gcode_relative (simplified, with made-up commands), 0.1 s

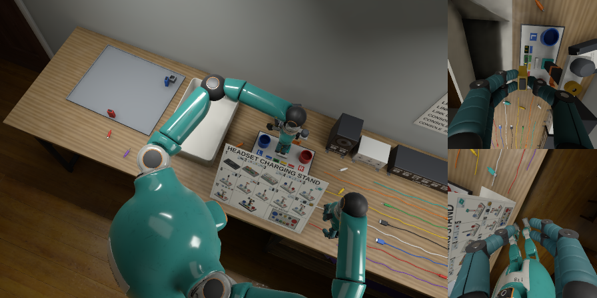R 480 -215 328, 0 -1 -100, -36 -93 1, 22, tips 0 -20 146, 12 19 147, -12 19 146. L 533 131 245, 0 0 -100, 76 65 0, 11, tips 0 15 145, 12 -14 146, -12 -13 147. Base. Camera -10 -247 1492, 24 34 -91, 88 -47 6

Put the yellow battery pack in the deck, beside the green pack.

T1 G91 G1 X0.0 Y0.0 Z0.0 A0.0 B0.0 C0.0 S22.3
T2 G91 G1 X7.7 Y-4.3 Z-25.7 A0.0 B0.1 C-0.2 S0.0
